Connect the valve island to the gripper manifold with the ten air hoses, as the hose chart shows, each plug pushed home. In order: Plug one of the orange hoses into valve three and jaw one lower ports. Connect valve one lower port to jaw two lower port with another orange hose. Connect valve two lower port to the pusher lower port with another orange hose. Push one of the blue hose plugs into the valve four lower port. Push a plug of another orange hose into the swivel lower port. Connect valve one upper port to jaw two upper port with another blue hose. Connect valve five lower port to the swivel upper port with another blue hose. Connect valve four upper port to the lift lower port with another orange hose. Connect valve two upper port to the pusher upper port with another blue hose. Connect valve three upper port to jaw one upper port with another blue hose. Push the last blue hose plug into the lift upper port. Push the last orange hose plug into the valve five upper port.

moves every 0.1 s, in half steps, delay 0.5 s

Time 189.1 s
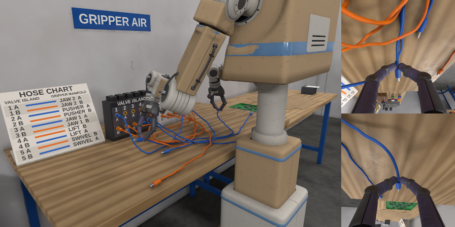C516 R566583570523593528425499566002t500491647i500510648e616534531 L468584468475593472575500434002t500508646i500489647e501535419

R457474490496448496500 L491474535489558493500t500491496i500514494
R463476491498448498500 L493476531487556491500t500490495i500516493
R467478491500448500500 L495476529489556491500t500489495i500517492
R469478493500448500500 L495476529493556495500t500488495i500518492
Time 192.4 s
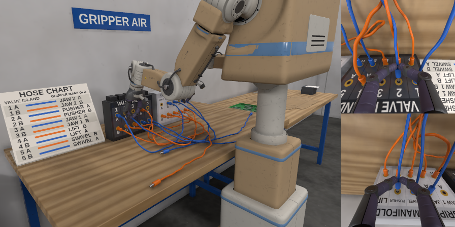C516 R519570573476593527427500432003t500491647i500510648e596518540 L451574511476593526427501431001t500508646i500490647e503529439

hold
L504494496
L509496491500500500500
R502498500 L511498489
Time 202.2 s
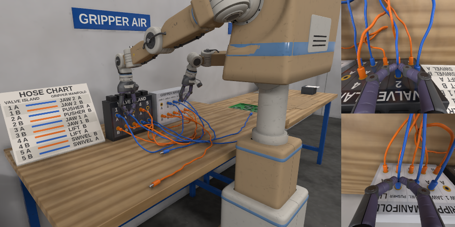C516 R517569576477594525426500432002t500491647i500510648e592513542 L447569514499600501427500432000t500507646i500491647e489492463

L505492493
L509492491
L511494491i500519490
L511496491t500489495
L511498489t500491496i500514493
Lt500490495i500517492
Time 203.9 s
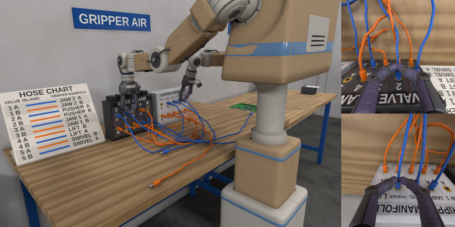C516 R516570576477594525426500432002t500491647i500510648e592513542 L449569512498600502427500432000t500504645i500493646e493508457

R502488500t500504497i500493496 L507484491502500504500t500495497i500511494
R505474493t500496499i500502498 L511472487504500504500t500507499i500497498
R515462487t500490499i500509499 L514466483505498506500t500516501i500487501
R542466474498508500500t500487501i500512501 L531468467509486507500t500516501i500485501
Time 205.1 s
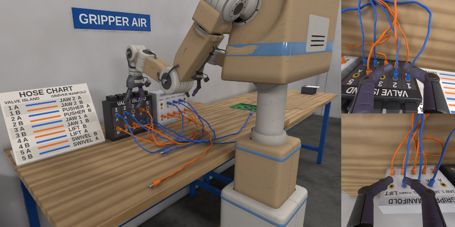C516 R529562573478594525420497441023t500480646i500519647e596523532 L457561502488598512440502420026t500522646i500479646e503527444

R611534528488554497500 L535528467503450492500
R611536528490554497500 L535530467501450490500
R609536530490554497500 L533530467499450488500
R613536532488552497500 L535532467499450488500
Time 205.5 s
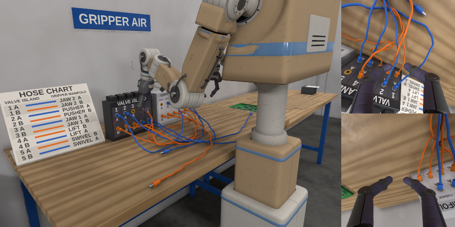C516 R555566579487597523404494472023t500479646i500520647e603531524 L467564493482597516473511404025t500521646i500479646e509535430

R617538531488550499500 L537534466497450490500
R613536530492544499500 L539536464495450490500e500502476
R607534528494538499500 L541540460493450489500e502502478
R591530524494530499500 L541540460493458489500
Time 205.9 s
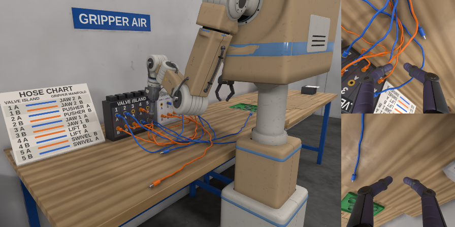C516 R579574586496599517401494512023t500479646i500520647e612535524 L475571486483598512510514401024t500520646i500480646e511538422

R578524521496522498500 L541538460491464491500
R560516515 L533530469491480493500
R541510508500504498500 L522522476494494497500
R522504502 L511510487
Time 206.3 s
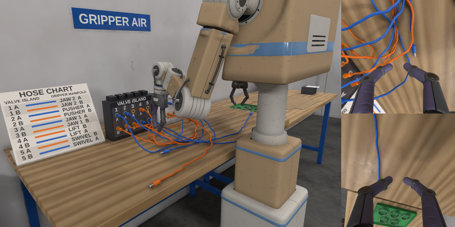C516 R603583593502600508412497548023t500479646i500520647e621537527 L483579479487599504547510412024t500520646i500480646e511539416

L503502494500500498500
hold
R500496498
hold
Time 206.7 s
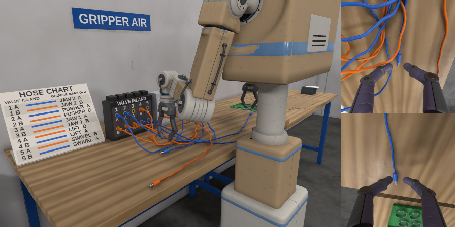C516 R620589597503600504421500561023t500479646i500520647e629537531 L491587471494600496568501426023t500520646i500480646e514540411

hold
hold
hold
hold
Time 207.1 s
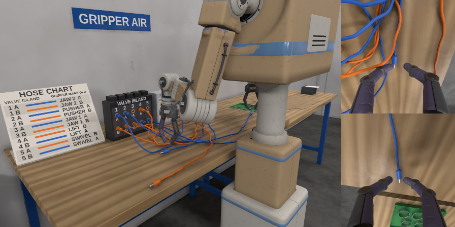C516 R623589598504600504421500562023t500479646i500520647e631537532 L492589470495600495568499427023t500520646i500480646e515540411

R498496496 L498498498
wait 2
L500498498
hold
R500498496502498500500t500502499i500498499 L498500498498500502500
R495506492511494493500t500505498i500493497 L486510497495504509500
R493516487523490486500t500501500i500499500 L476524498487508515500
R492520483528486481500t500504499i500493498 L484538501482510524500
R491522485529484483500t500508497i500488496 L501546506478512528500
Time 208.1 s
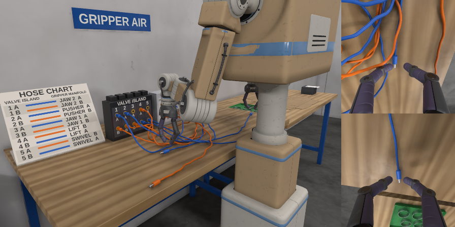C516 R623589598504600504421500562023t500479646i500520647e631537531 L492589470495600495568499427023t500520646i500480646e515540411

R493526489525488488500t500499501i500501501 L517532512482512524500
R497528490519490490500t500497501 L528516520488508517500
R499524492510494495500t500495502 L526506518495504509500
R502518496t500504501i500498501 L519504510t500496500i500505500
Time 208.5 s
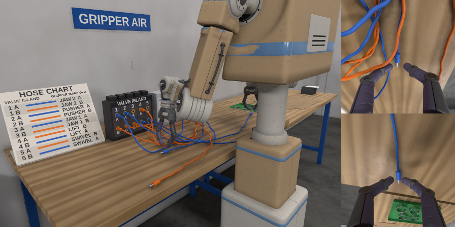C516 R622592597511598515418500558017t500482645i500516646e636538528 L489593470487598488565500424023t500520646i500480646e512540412

Rt500504500 L508502503
Rt500505500i500495500 L504500500t500496500
Rt500505500i500495500 Lt500496500i500505500
R500498498t500505500i500495500 Lt500496500i500505500
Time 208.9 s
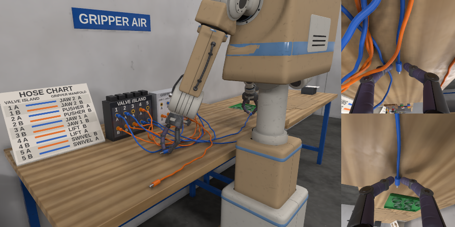C516 R621598595519593532414500550015t500483646i500515646e653537527 L492599473470593478560500420023t500520646i500480646e507537419

Rt500505500i500495500 Lt500496500i500505500
Rt500505500i500494500 Lt500496500i500505500
Rt500506499i500499499 Lt500496500i500505500
Rt500503499i500496499 Lt500496500i500505500
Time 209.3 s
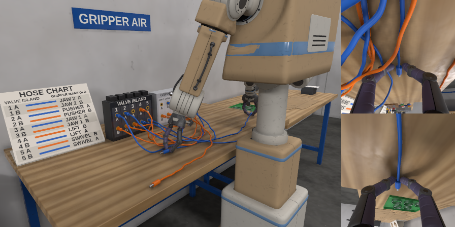C516 R621599595518593532413500550008t500487646i500512647e655536528 L494600474470593478560500420016t500516646i500484646e508537421

Rt500509496i500488495 Lt500499500i500501500
Lt500495498i500509497
Lt500494497i500510496
hold
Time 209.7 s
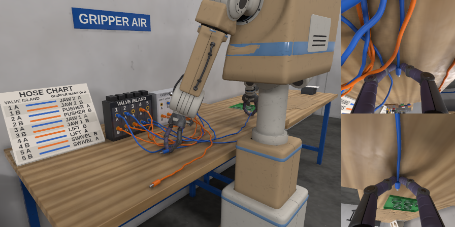C516 R621599595518593532413500550003t500489647i500509648e655536528 L494599474470593478560500420007t500512646i500488647e508537421

hold
R498484498 L500484498
R495468494500498502500 L498468496500502502500
R485452487502492500500 L485454491505516506500
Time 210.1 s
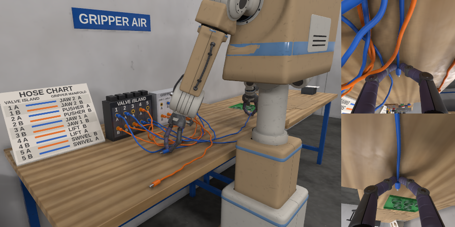C516 R621599595518593532413500550002t500490647i500509647e655536528 L494599474470593478560500420004t500510646i500490647e508537421

R468448475502484500500 L474450484505532508500
R446452461504472500500 L468456481500542504500
R429458450504462498500 L464464483494548501500
R423464449504454498500 L466472483494552501500
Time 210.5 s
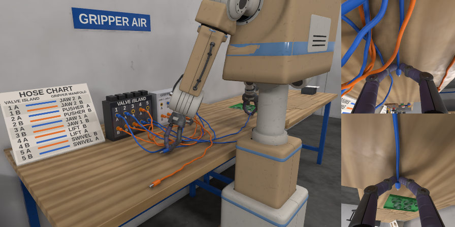C516 R620598595518593532413499550002t500490647i500509647e655536528 L494598475470593478559500420003t500510646i500491646e508537421

R421468449504450500500 L466474483496552502500
R421472447504450500500e475508486 L464476483498550504500
R419472445506452499500e469506489 L462476481498552504500
R419470447504456500500e463506491 L458474480498552504500
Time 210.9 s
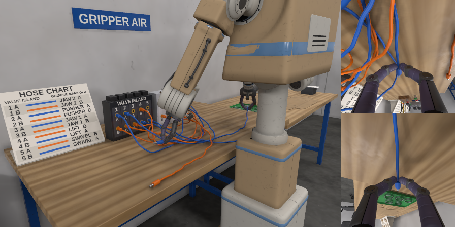C516 R612588589512592537407498535002t500490647i500509647e651539522 L488588472462592488538504408003t500510646i500491646e500535414

R423472451502466500500e459506492 L452470478500548504500
R434476456500480500500 L448468477500532504500
R451480468 L454470480
R472488482 L473480488
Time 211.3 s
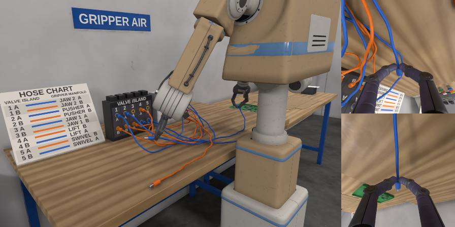C516 R594582578499591542400499500002t500490647i500509647e647540518 L480583469458591501500501400003t500510646i500491646e497533403

hold
L500496498
hold
hold
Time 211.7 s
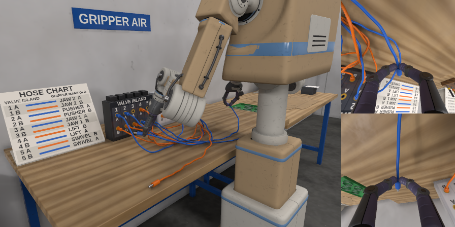C516 R579576568491590543402500479002t500490647i500509648e639541517 L470577465459590513472501404003t500510646i500491646e504535392

hold
R502500500 L504498500
R504500500
L504498500500502500500
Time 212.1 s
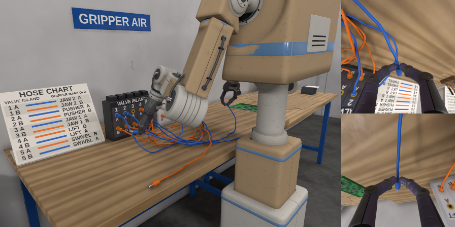C516 R576575567491590543402500479002t500490647i500509648e636541517 L467576464458590513472501404003t500510646i500491646e505535392

hold
R502498500
hold
hold
hold
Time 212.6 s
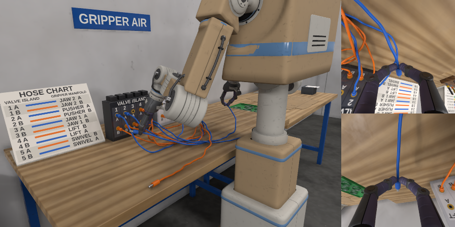C516 R576576567491590543402500479002t500490647i500509648e637541517 L467576464458590513472500404003t500510646i500491646e505535392

hold
hold
B500504500
B500516500
B499530500
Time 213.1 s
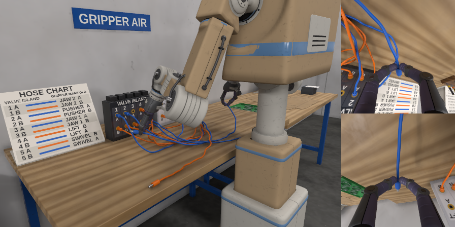C516 R576576567491590542402500479002t500490647i500509648e637541517 L467576464458590513472500404003t500510646i500491647e505535392

B499538500
R495494492502500500500 L495500492 B500539500
B500532500
B500517500
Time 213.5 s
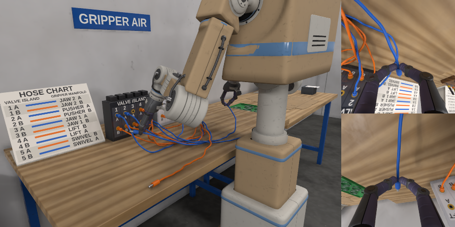C516 R576576567491590542402500479002t500490647i500509648e636541517 L467576464458590513472500404003t500510646i500491647e504535391

hold
R511500505
hold
hold
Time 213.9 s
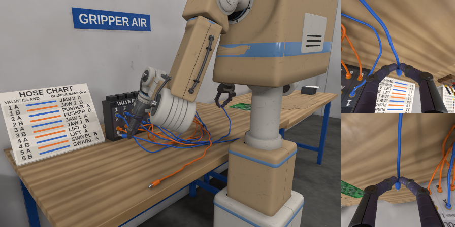C516 R565575556491590543402500479002t500490647i500509648e626541507 L456576454458590513472501404003t500510646i500491647e494535382

hold
hold
hold
hold
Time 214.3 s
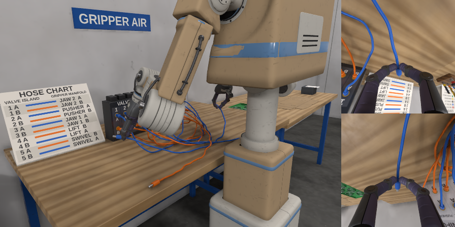C516 R563576555491590543402499479002t500490647i500509648e623541504 L454576452458590513471500404003t500510646i500491647e490535379

R481492494 L508496521
R457488486500496500500 L514494545500504500500
R432482482498490500500 L520490566500510498500
R416480480494482503500 L524486584498518496500
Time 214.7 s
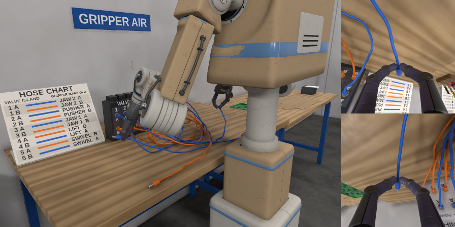C516 R562576554491590543402500479002t500490647i500509648e623541504 L453576451458590513472501404003t500510646i500491647e491535379

R397474473492472505500 L531478602498528496500
R387472470492464505500 L534470613498536496500
R381470469492460505500 L535464617497538494500
R379470469490458505500 L535462619497540494500
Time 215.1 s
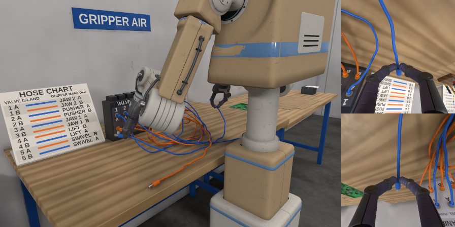C516 R558575553490590543402500478002t500490647i500509648e619541506 L455576456458590513471500404003t500510646i500491647e489535383

R381474475490462505500 L531468616497538494500
R386480482492468505500 L522476610500532496500
R403494497494476505500 L505490594500522498500
R427510515496484504500t500509496i500487494 L487506574500514498500
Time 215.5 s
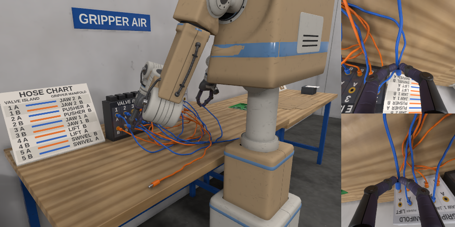C516 R536570548481591536408497461002t500490647i500509648e603538507 L460572477463591519453499412003t500510646i500491647e490537402

R454516522t500510496i500486494 L480514548
R474514522t500511495i500485493 L482514528
R491508515t500512495i500483493 L489508511
Rt500513494i500482491 L496502500
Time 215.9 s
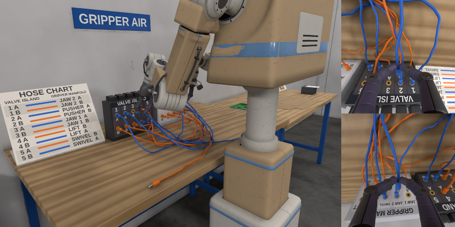C516 R509566542471593523423492437002t500490647i500509648e585529512 L466566503473593525431499428003t500510646i500491647e496533425

Rt500512495i500483492
Rt500508496i500489495
R502498500
hold
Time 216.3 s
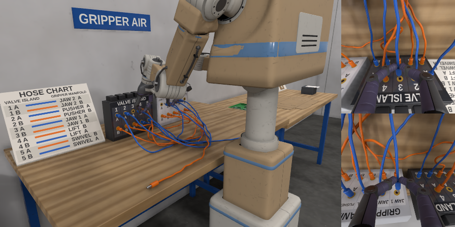C516 R497569546469593519427490432002t500490647i500509648e579520520 L463569515476594525426500432003t500510646i500491647e496527436

Rt500509497i500488495
hold
hold
Ri500489495
